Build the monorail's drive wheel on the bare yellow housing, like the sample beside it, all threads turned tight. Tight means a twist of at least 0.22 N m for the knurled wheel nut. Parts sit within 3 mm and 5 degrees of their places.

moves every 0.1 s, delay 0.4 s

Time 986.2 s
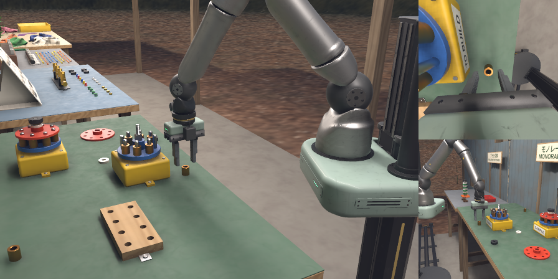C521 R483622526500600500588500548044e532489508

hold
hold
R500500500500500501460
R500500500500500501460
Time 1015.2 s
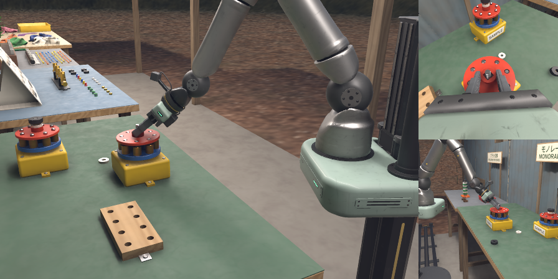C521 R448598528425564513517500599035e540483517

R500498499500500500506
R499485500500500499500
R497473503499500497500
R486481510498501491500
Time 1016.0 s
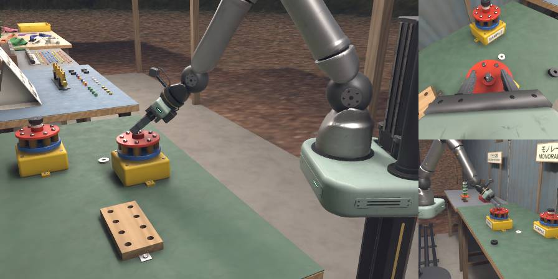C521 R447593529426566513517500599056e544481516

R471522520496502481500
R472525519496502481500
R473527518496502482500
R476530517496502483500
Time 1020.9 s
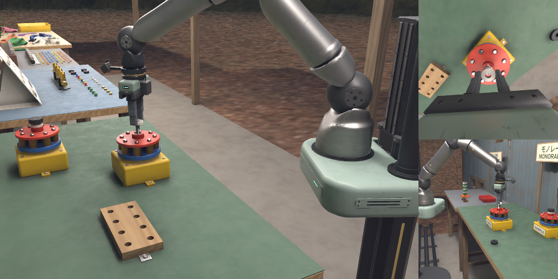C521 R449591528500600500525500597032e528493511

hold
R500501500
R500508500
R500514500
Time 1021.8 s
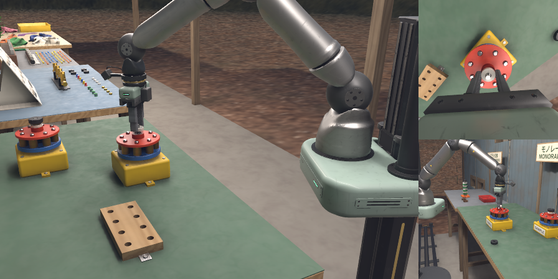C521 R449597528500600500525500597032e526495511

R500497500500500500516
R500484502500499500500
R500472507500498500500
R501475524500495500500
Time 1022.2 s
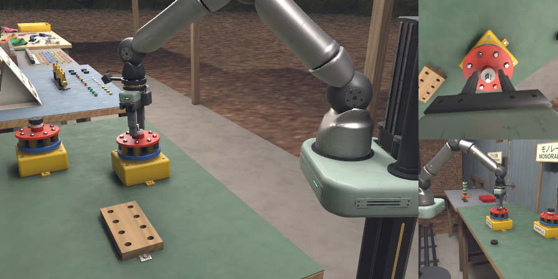C521 R449598528500600500525500597046e526495511

R501486542500493500500
R501498551500492500500
R501506551500492500500
R500512551500492500500
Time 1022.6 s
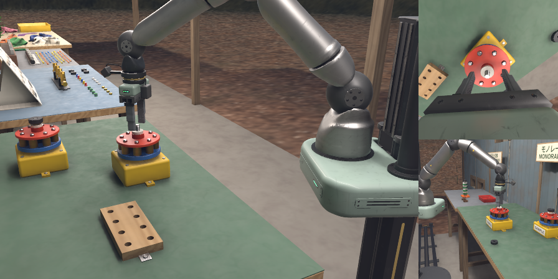C521 R449590531500600500523500597062e528492513

R500516551500492500500
R501518550500492500500
R501520548501492500500
R501523547501492500500
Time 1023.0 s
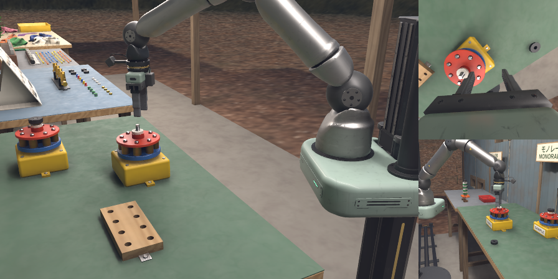C521 R449589549500600500512500599062e527495522

R500526545500492501500
R500530543500492501500
R501534540500492500500
R500539530500492500500
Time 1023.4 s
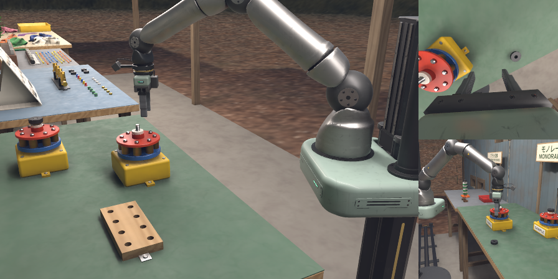C521 R449598574500600500498500600062e523506537

R500540521501493500500
R500531511
R500518504500499501500
R500507500
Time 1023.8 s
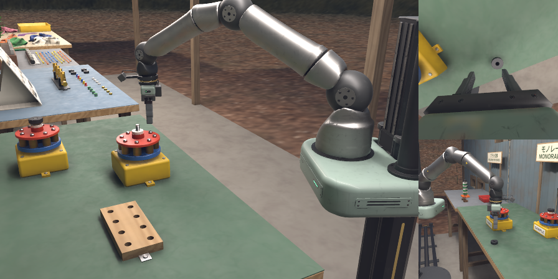C521 R450610590500600499487501599062e520516546

R500502499
hold
hold
R500510499
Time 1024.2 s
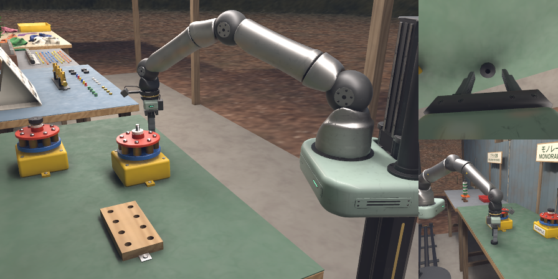C521 R450624596500600500481500598062e518526552

R500519499
R500517499
R500507500
hold
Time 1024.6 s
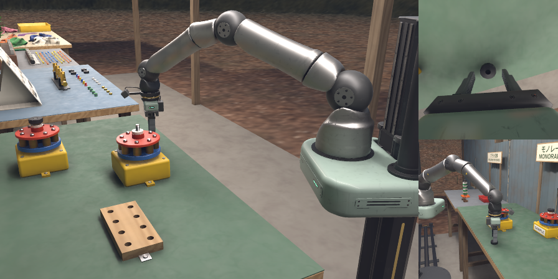C521 R450624596500600500481500598062e518526552

R500501500
R500500500500500500460
R500500500500500500460
R500500500500500500460
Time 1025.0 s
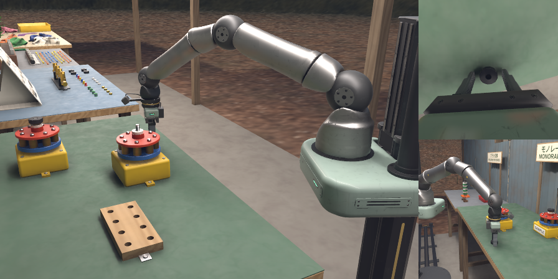C521 R450630596500600500481500598062e517529552

R500500500500500500462
R500498499
R500483497500498500500
R500467494500495500500
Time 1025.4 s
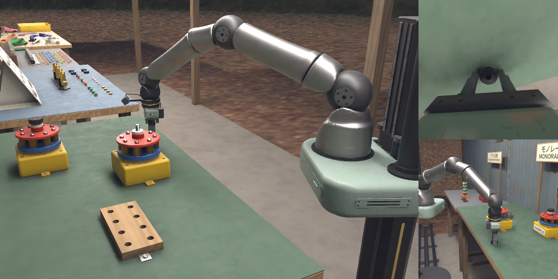C521 R450630596500600500481500598038e517529552

R500457485500493500500e506471485
R500458475500492499500
R499460468501491499500
R500464463500491500500
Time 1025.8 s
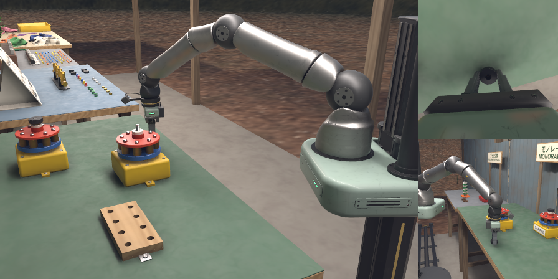C521 R450625595499600500479500598037e518524551

R500467459500491500500
R500470457500491500500
R499474455499491499500
R499476453499491499500
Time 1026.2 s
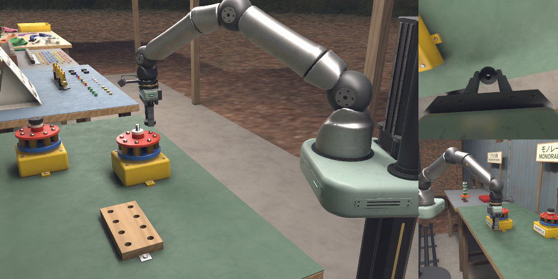C521 R450607584500600501466499594037e522509541

R499478452500491500500
R500480451500491500500
R500483451500491500500
R499487451500491500500
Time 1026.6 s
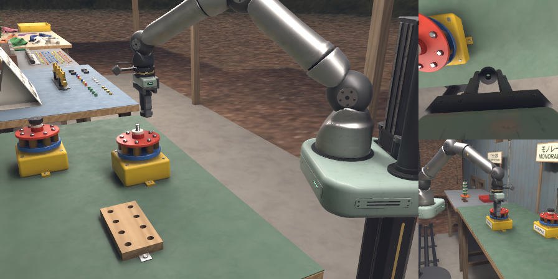C521 R449595564500600500454500589037e527499531

R499494452500491500500
R499501457500492499500
R500507475499495499500
R500511492
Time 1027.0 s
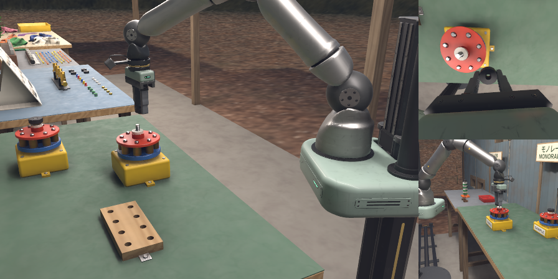C521 R449586543500600500442499581037e531492522

R500508500
hold
hold
hold
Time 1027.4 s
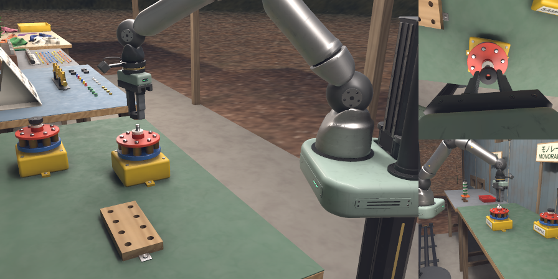C521 R449587528501600500434500575037e530491518

R500501500
R500503500
R500505500
R500505500
R499505500
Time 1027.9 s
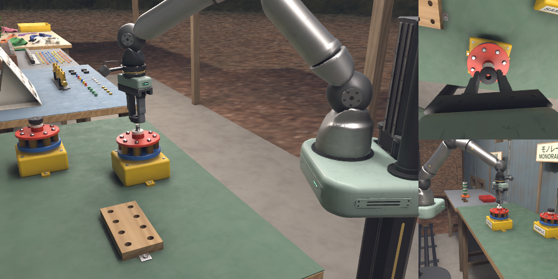C521 R449589528500600500434501575037e530492518

R499506499
R500506500501500501500
R500505500
R500505499500500500500
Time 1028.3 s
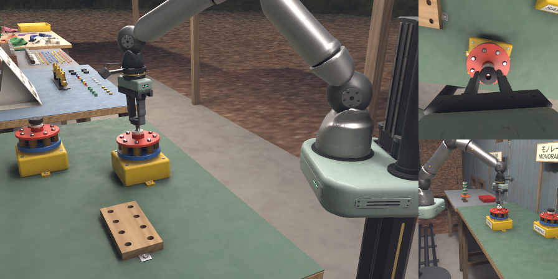C521 R449591528500600500434501576037e529492518

R499506499
R500500500
R499500500
R500500500
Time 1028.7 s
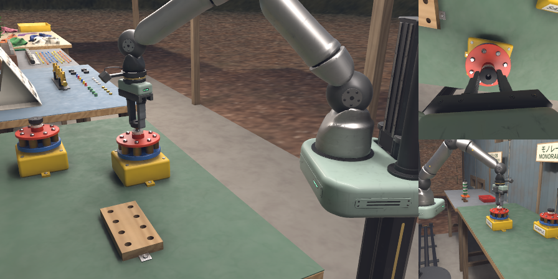C521 R449593528500600500434499575037e529493518

hold
hold
hold
R499500500500512500500
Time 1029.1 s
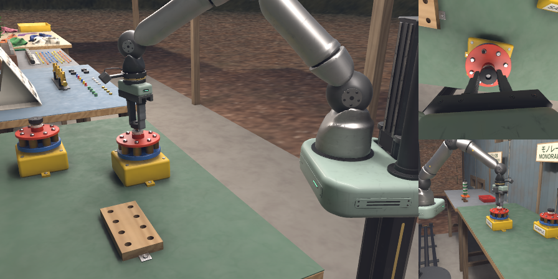C521 R449593528500600500434500575037e529493518

R499500500500525500500
R499500500500537500500
R499500500500547500500
R499500500500551500500
R499500499500551500500
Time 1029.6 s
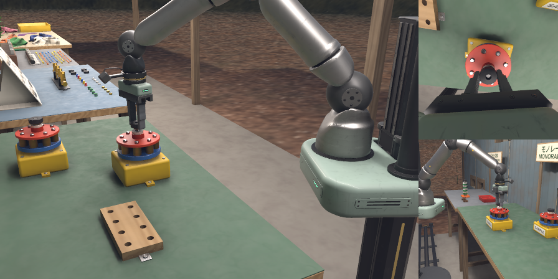C521 R449593528500600500444500583037e528493516

R499500499500552500500
R499500499500552500500
R499500499500552501500
R499500499500552501500
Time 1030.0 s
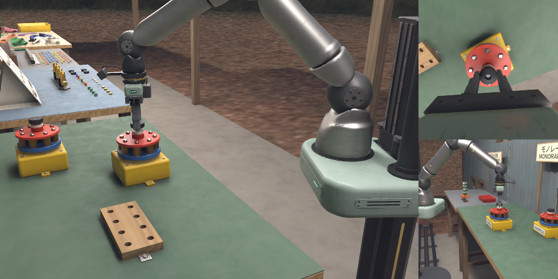C521 R449593528500600500510500599037e527493511

R499500499500552500500
R499500499500552501500
R499500499500551501500
R499500499500552501500
